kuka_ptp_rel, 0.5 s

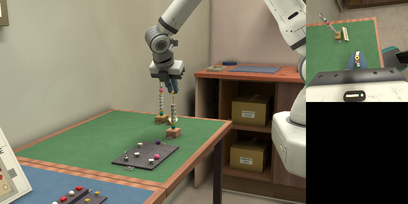R joints 9 27 113 -44 54 -51, 501 -193 177, -16 -54 -82, -96 28 0, 12. Torso joints 572. Base. Camera 358 1130 430, 16 -96 -22, -99 -16 -2

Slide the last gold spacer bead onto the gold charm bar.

PTP_REL {A1 0.20, A2 0.71, A3 0.04, A4 -0.46, A5 -0.63, A6 0.52}
GRIP(9.0)
